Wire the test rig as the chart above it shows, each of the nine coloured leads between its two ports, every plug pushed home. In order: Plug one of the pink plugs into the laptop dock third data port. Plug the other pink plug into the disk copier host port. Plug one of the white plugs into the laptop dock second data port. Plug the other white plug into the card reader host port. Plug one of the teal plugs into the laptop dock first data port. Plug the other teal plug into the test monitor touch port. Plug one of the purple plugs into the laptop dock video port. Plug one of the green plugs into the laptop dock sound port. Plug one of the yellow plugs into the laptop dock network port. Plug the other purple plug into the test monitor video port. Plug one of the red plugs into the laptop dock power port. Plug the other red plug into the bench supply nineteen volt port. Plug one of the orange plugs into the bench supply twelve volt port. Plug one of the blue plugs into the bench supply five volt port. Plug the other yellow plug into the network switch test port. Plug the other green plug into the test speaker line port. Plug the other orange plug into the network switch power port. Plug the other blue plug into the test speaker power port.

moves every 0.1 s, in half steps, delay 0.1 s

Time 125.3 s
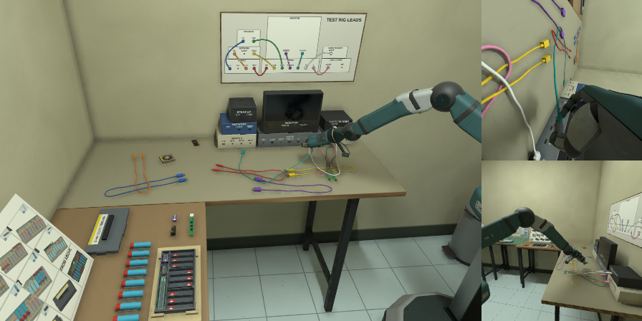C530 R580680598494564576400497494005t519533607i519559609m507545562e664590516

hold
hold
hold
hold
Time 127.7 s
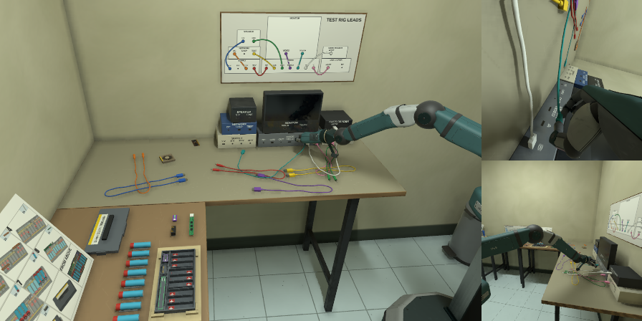C530 R577684621492548588400492495004t519533606i519559608m507545563e661610526

B530500498
B519500499
hold
hold
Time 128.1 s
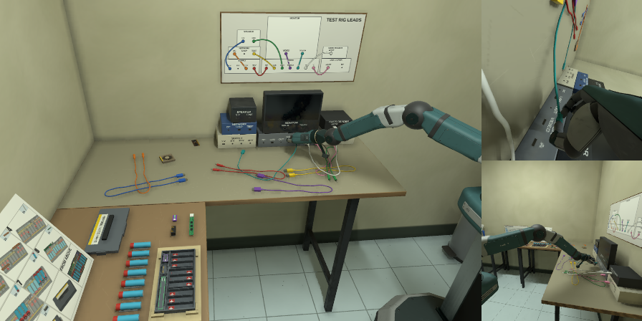C530 R566685621493548588400493496004t519533606i519559608m507545563e651610525

hold
hold
hold
hold
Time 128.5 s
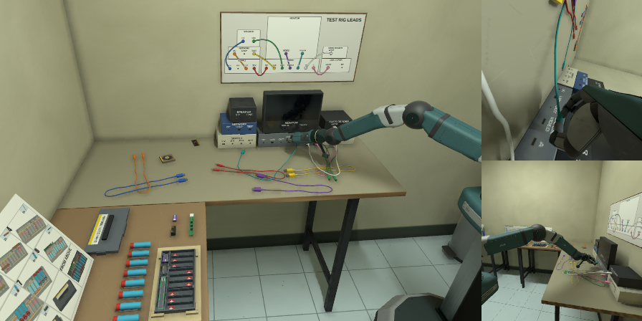C530 R567684621493548588400492496004t519533607i519559608m507545563e651610525

R503500500499500499500
R516500503487504494500
R533500508475508489500
R542500510469510486500t500509496i501491495
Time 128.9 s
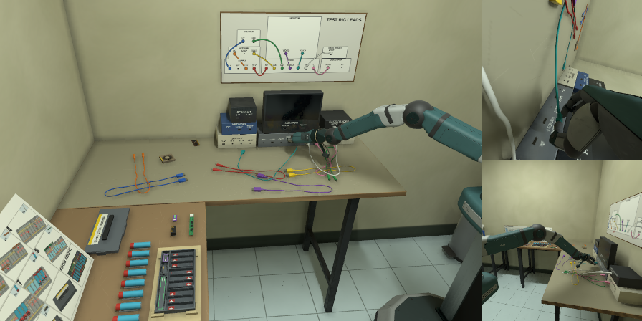C530 R568685621494551586400494497005t519533607i519559608m507545563e652609525

R539500510471510488500t500511495i501489494
R524500506481508491500t501512494i502487493
R511500502i503488494
Rt501508496i502491496
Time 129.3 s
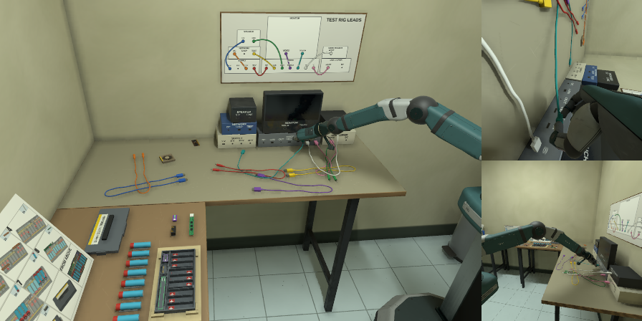C530 R576685622504566575400502504005t519533607i518559608m507545563e654606526

Rt500508496
Ri499492495
hold
hold
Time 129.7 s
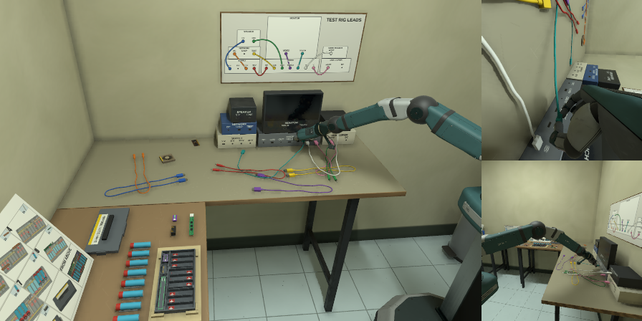C530 R576685622505566575400503504004t519533607i519559609m507545563e655606527

hold
hold
R495510506
R491522510497502500500
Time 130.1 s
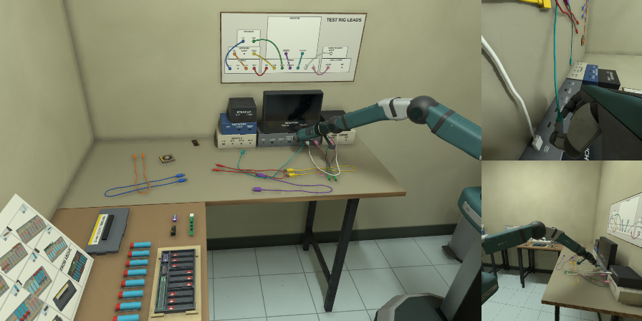C530 R576685622505566575400502504005t519533607i518559608m507545563e655606527

R488530513
R488528513497502500500
R488526511
R489524509499500501500
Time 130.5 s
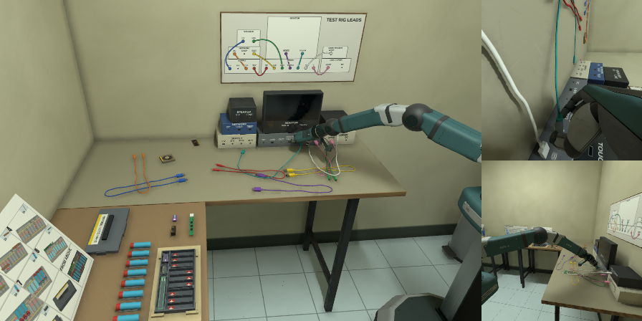C530 R574691625506568573400503505005t519533607i518559608m507545563e653613528

R492516506
hold
hold
R501500499500500500500
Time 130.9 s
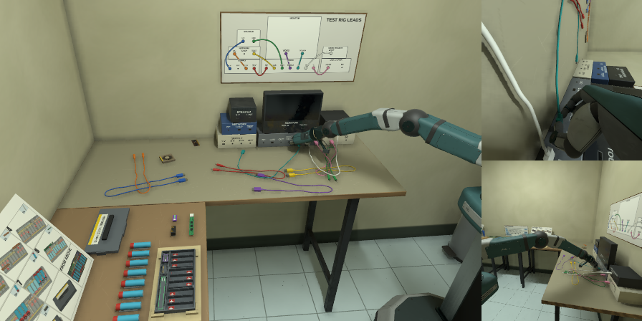C530 R572694626506568573400502506005t519533607i518559608m507545563e652619529

R500500500
R499500504
R498500506
R498502506
R499500507
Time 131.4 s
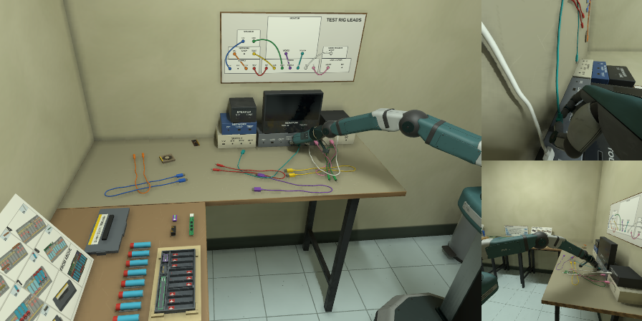C530 R572694627506568573400502506005t519533607i518559608m507545563e652620529

R499500507
R499500507
R498500506
R499500507500502500500
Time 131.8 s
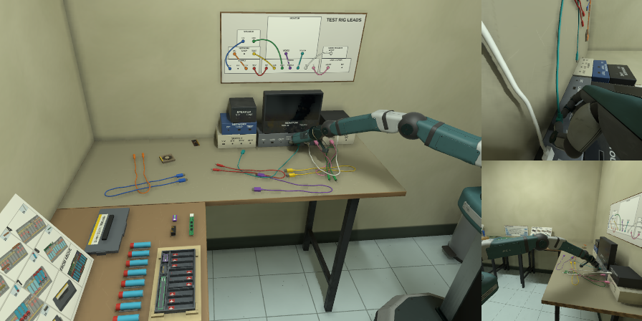C530 R572694628506568573400502506005t519533607i518559608m507545563e652622530

Rt500509496i502490495
Rt500511495i502489494
R500500503500500500500t500512494i503487493
Rt500514493i503486492
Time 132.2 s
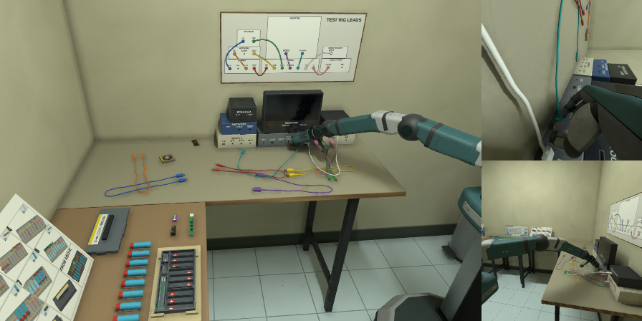C530 R572694629506568573400502506005t519533607i518559608m507545563e652624530

Ri502485491
R501502501t500512494i500487493
R507500501t500510495i500489494
R510500501t499508496i498491495
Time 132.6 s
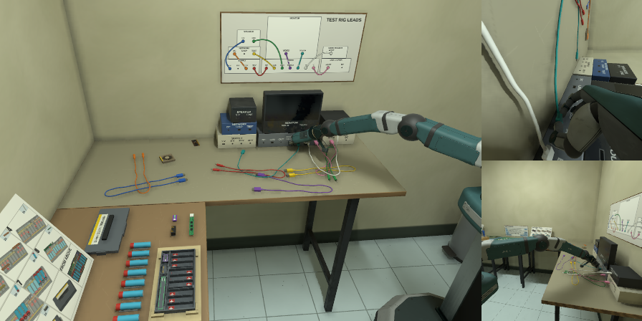C530 R572694629506568573400502507004t519533607i522559608m507545563e652623530

R510500501500502500500t500507497i496492495
R513498503t501506498i500492496
R516500503t501505498
R513500503i501492496
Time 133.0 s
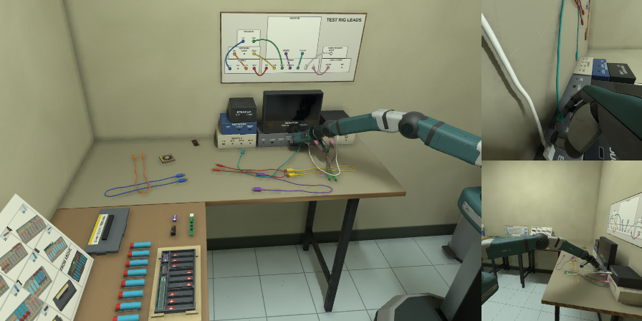C530 R573694629506568573400502507005t517533607i518560609m507545563e653621530

hold
Rt502505497
hold
hold
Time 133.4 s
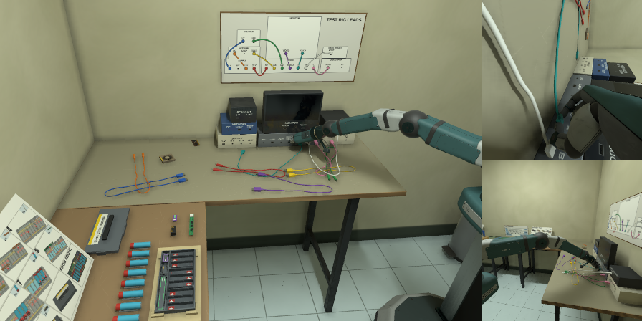C530 R574694629507568573400502507006t517532607i518561609m507545563e653620530

Rt501505498
Rt501508497i502489495m500499501
Rt502512495i503486493
R507500507t502512494
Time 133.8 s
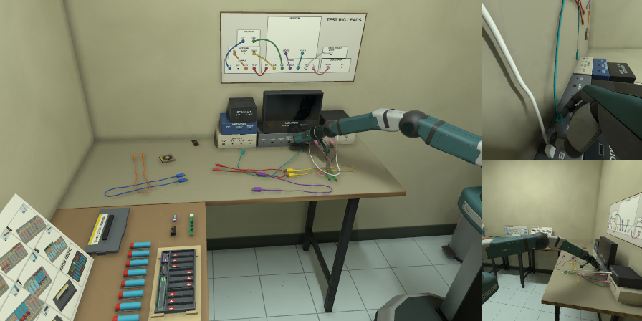C530 R574694629507568573400502507006t518532607i518561609m507545563e653620530

R508500509i503485492
R508502512m500501499
R508502509
hold
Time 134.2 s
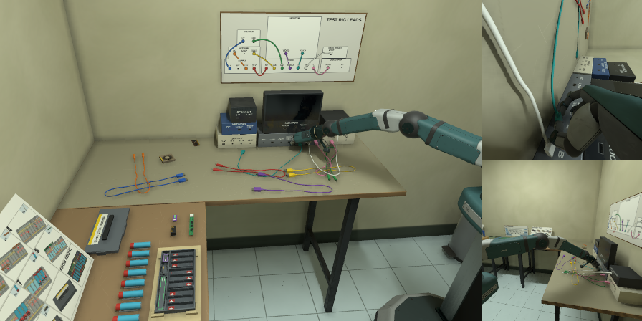C530 R574694630507568573400502507004t519534606i525560609m507545563e653621530

hold
hold
R503500503
R501500501t501508496
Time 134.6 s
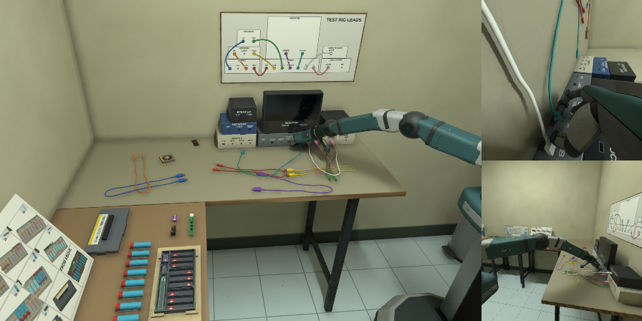C530 R574694630507568573400502507004t519534606i526560609m507545563e653622530

Rt500503499i497496498
Rt500499500i500501500
Rt500497500i501504500
Rt500496500i502504500
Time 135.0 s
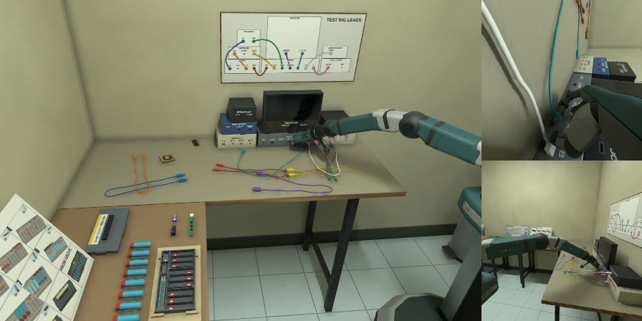C530 R574694630507568573400502507005t518533606i525560609m507545563e653621530

Rt500496500i502503500
Ri498503500m500499503
Rt500497501i496502500m500499505
Ri495502500
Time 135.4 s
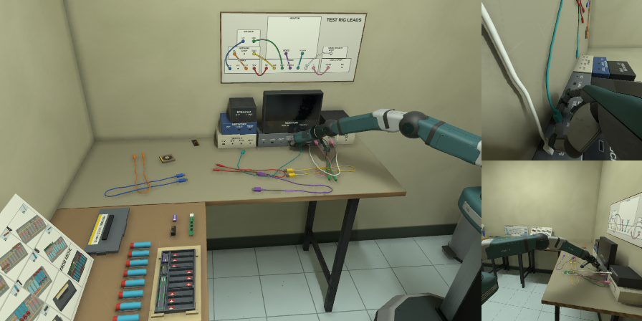C530 R575694630507568573400502508010t518530606i527565609m507545563e653621530

Ri497500500
hold
hold
R499508486
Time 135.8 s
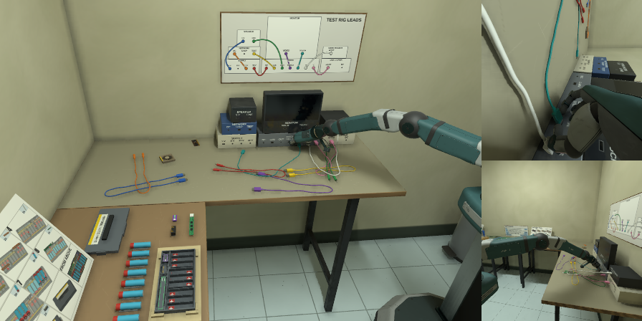C530 R575694630507568573400502508012t518528607i522566609m507544567e653621530

R498516475500498500500
R498520469500496500500
R497520470
R497514482t501501500m500500501
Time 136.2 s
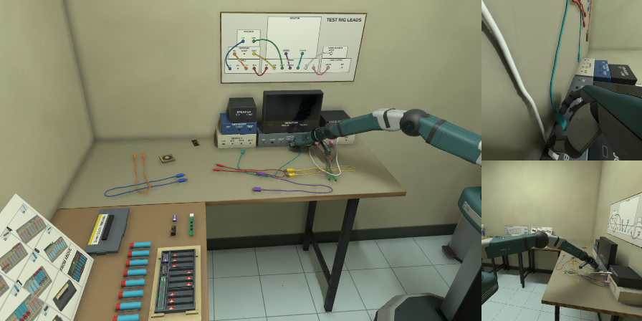C530 R575696626506568573400502506013t517527607i522566609m507544567e653619529

R499506492i498500499m500499504
Rm500499505
Rt501501499i497500499m500499505
Ri497500500
